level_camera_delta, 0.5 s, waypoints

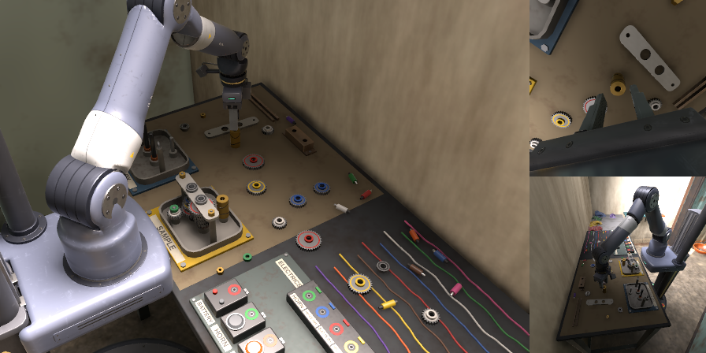R -72 852 1182, 0 100 0, 3 0 100, 41. Base. Camera 939, 1 67 75, 100 -1 0

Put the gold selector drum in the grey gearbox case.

R500542500 B500500500
